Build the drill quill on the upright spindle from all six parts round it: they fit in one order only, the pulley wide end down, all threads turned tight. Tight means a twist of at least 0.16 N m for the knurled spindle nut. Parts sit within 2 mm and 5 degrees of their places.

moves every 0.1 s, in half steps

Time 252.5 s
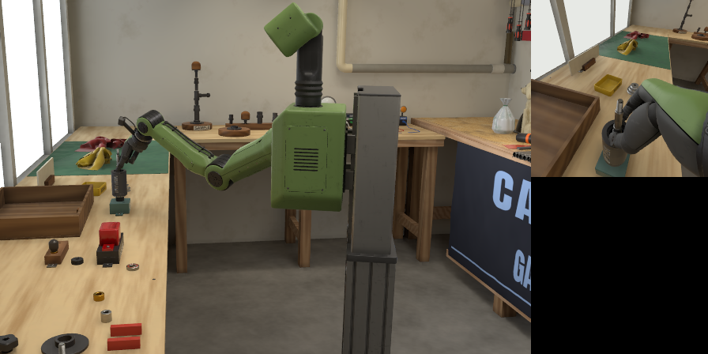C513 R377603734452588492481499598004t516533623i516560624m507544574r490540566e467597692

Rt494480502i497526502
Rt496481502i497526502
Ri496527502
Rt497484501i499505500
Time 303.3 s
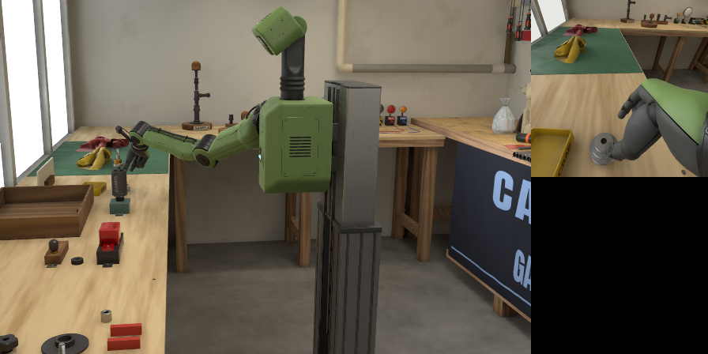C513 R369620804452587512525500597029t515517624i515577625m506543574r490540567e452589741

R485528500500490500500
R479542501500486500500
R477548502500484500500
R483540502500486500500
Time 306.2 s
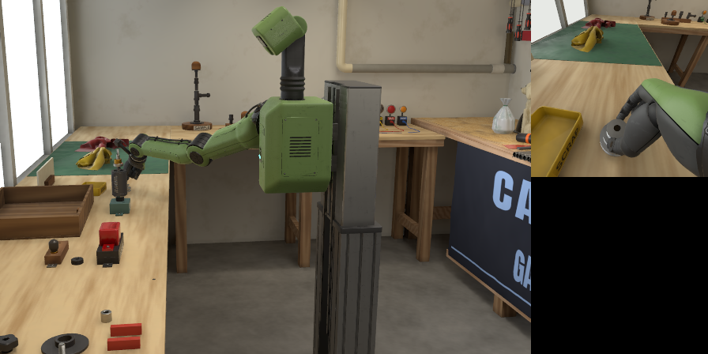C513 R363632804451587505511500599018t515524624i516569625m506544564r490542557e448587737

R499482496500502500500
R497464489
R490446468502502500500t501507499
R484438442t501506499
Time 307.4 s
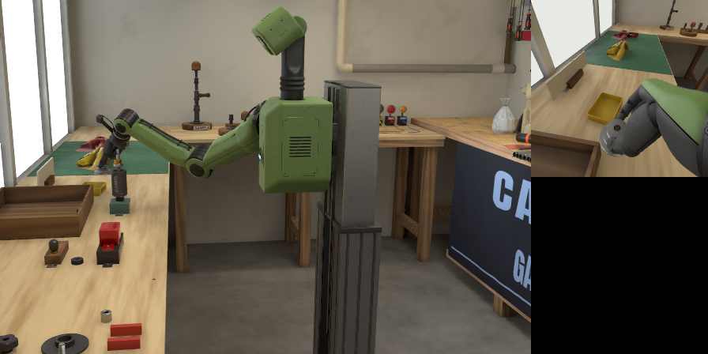C513 R356604761451587497493500600017t515525624i515569625m506545563r490543556e447597730

R497452400500478500500
R499450401500478500500
R503450402500476500500
R505450402500476500500
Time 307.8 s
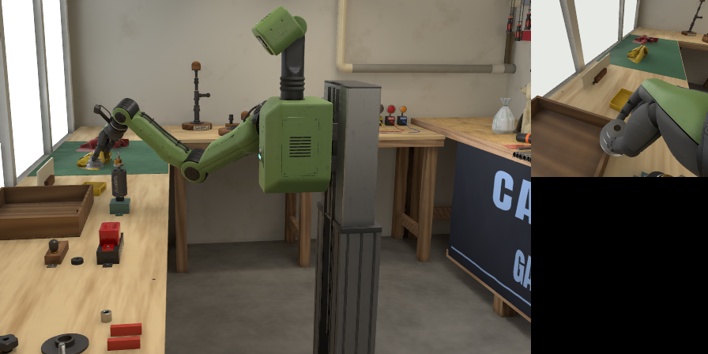C513 R356593739452587489476499597017t515525624i515569625m506545563r490543556e443598723

R509450401498474500500
R513450402499474498500
R513454402500472498500
R509456401500470500500
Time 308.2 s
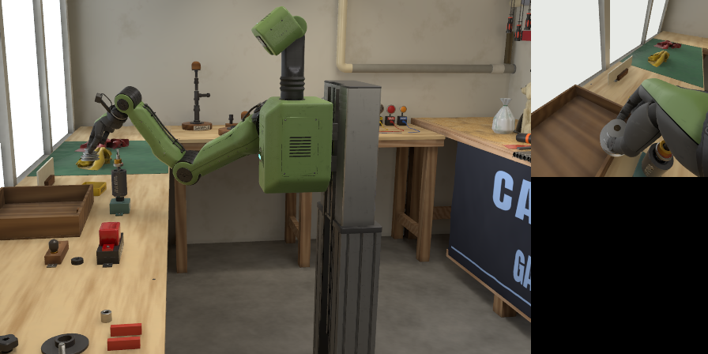C513 R359583718456587480458500591017t515525624i515569625m506545563r490543556e438598714

R504462398500468500500
R500468395498468500500
R494476393498466500500
R491482392500466500500
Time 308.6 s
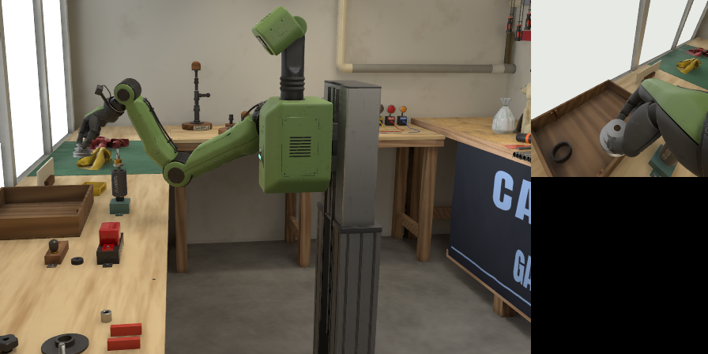C513 R359576695462587469437500578017t515525624i515569625m506545563r490543556e432597700

R487490391500466500500
R485496391500466500500
R487498389500466500500
R491498390500468500500
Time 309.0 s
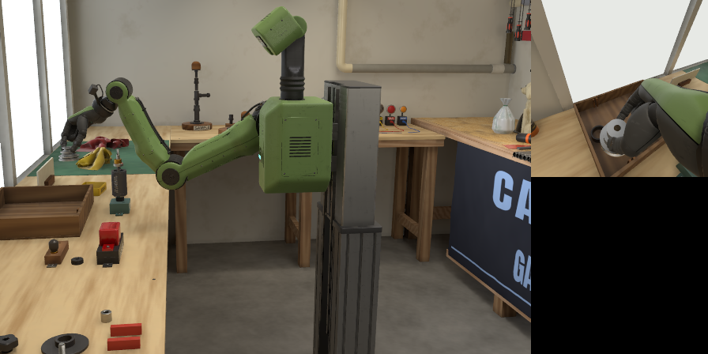C513 R356575672472588461419500559017t515525624i515569625m506545563r490543556e430595684

R494498395500470500500
R498498402500472502500
R500498426500480502500
R502500451498486500500
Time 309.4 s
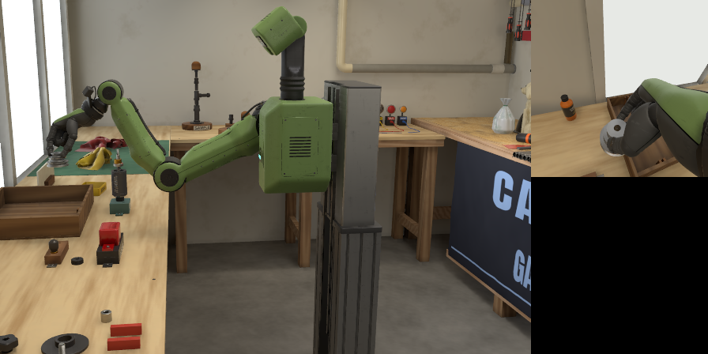C513 R356575652480587456409500541017t515525624i515569625m506545563r490543556e430594672

R502500476
hold
hold
hold
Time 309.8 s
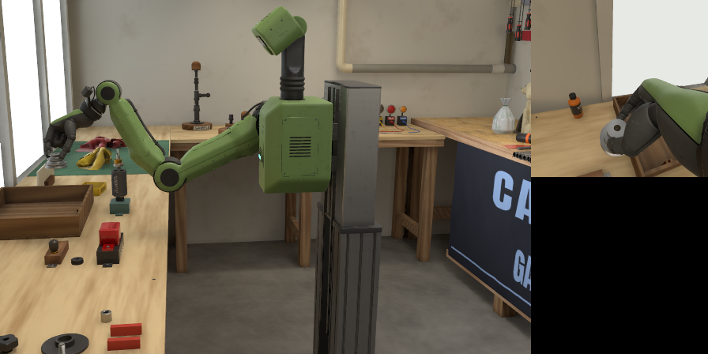C513 R356575649481587455408500539017t515525624i515569625m506545563r490543556e430594670

B500500497
B500500487
B500500473
R501498504 B500500459
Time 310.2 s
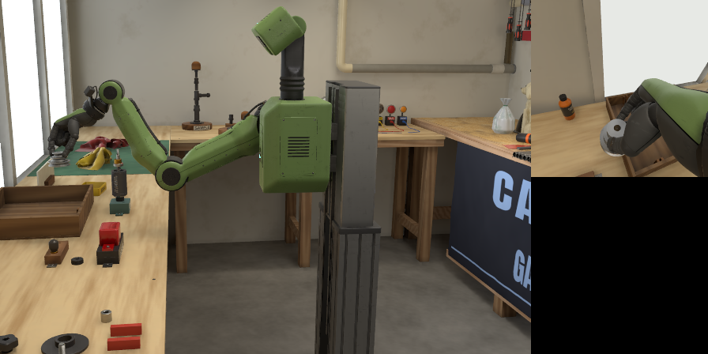C513 R356575658479587456410500544017t515525624i515569625m506545563r490543556e431594673

R501498504500500500500 B500500448
R501498502t499514497m500500499 B500500439
R502498500 B500500432
R502498500 B500500427
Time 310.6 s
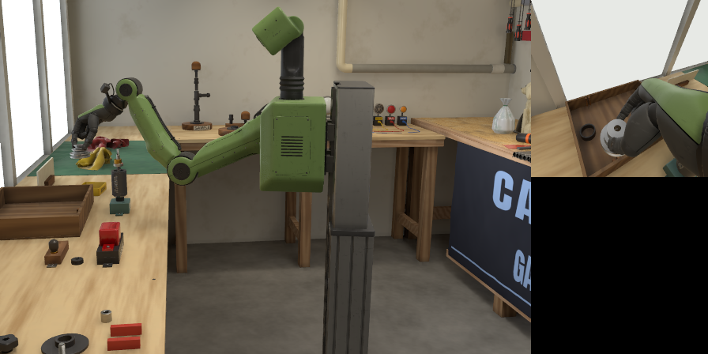C513 R362575691471587461420500560017t514525624i515569625m506545562r490543556e438594691

B500500426
B500500427
B500500431
Rt502514497 B500500438
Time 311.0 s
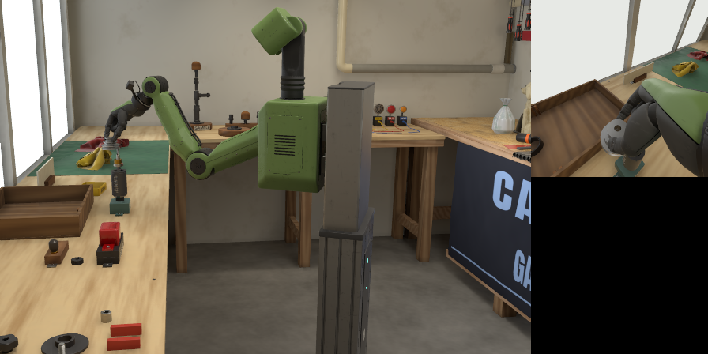C513 R377575726463587468435500576017t514525624i515569625m506545562r490543556e450594709

B500500447
B500500458
B500500470
R499498498 B500500484
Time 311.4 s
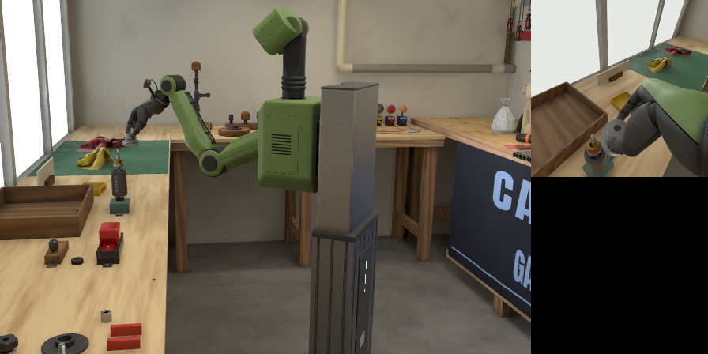C513 R387575743460587472444500583017t515525624i515569625m506545562r490543556e460594719

hold
R499500498
hold
hold
hold
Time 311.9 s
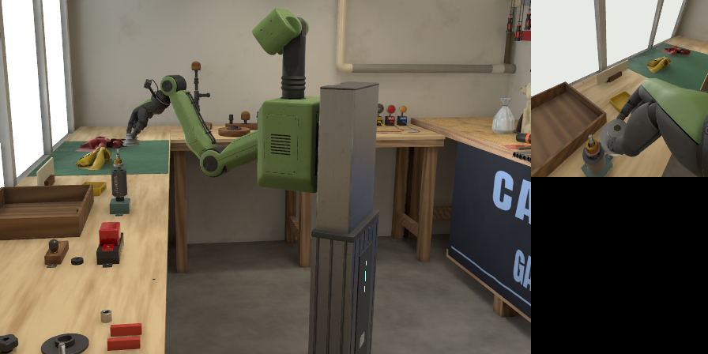C513 R387575743460587472444500583017t515525624i515569625m506545562r490543556e460594720

R490500491500496500500
R476500479502492500500
R468498473502490500500
R466498471502488500500
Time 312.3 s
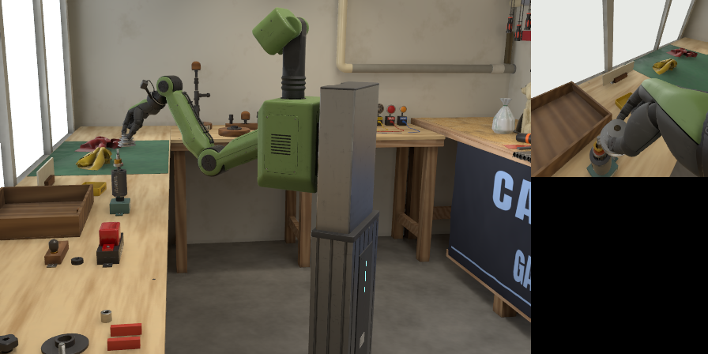C513 R384576740461587471441500580017t515525624i515569625m506545562r490543556e459592717

R470502472502490500500
R475506475500492502500
R487510486
R495512495500498500500
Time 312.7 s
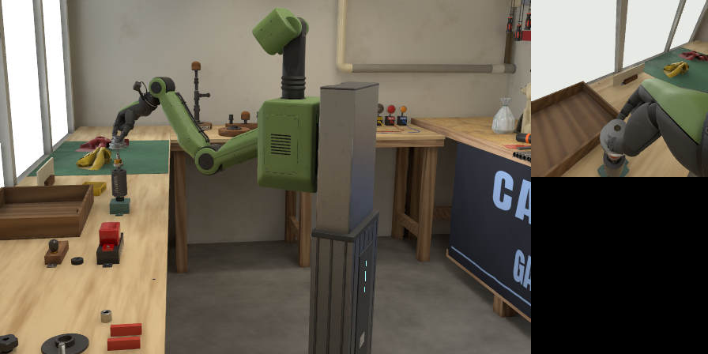C513 R378577734462587469435499576017t515525624i515569625m506545562r490543556e457591714

R500512498
R500514500
R500520500
R500526500
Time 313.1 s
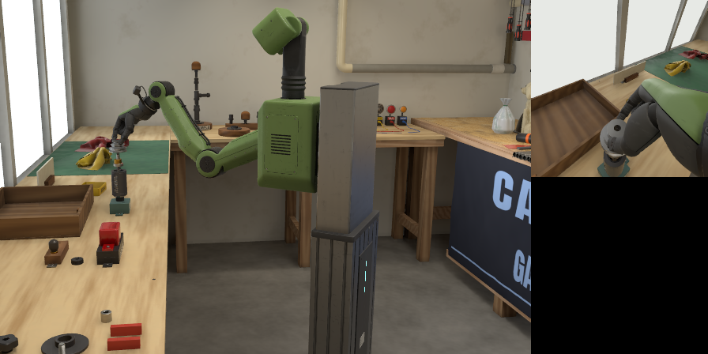C513 R378580734463587469435499576017t515525624i515569625m506545562r490543556e458594713

R500526500
R502526499
R502520499
R500514498
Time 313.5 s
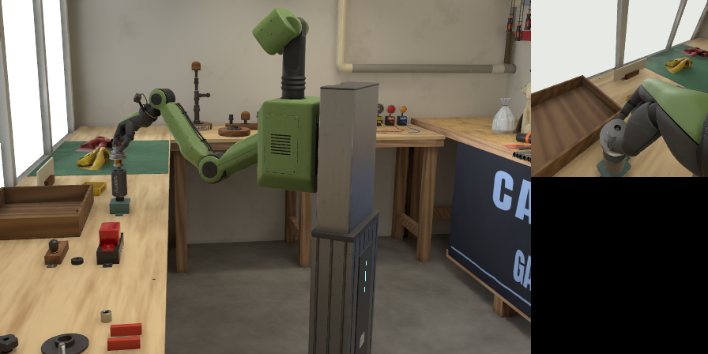C513 R378586734462587469435499576017t515525624i515569625m506545562r490543556e460598712

R500506500
hold
hold
R501510502t500516495i502481494
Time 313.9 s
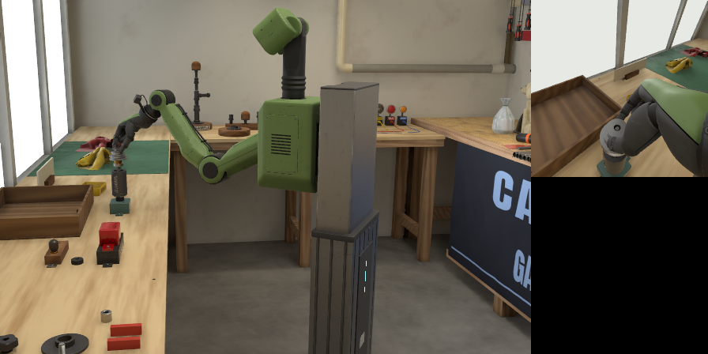C513 R378586734462587469435499576017t515525624i515569625m506545562r490543556e460598712

R501518504t501522493i504476492
R501524502t501523493i504475492
R501530502t499525492i504474491
R498536501
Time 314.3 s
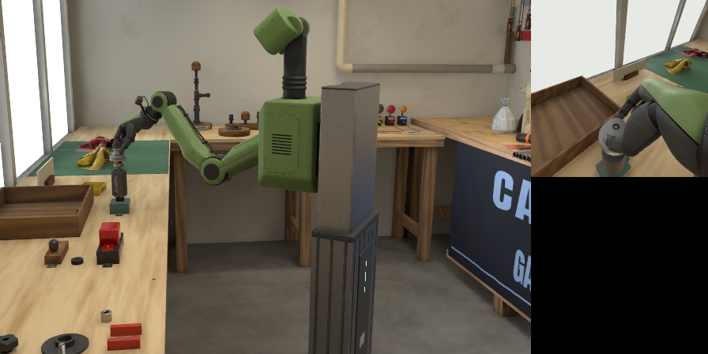C513 R378587735461587470435497576017t518526624i517569626m506545562r490543556e461599712

R498540501t500525492
R495544503
R495546505
R495546503
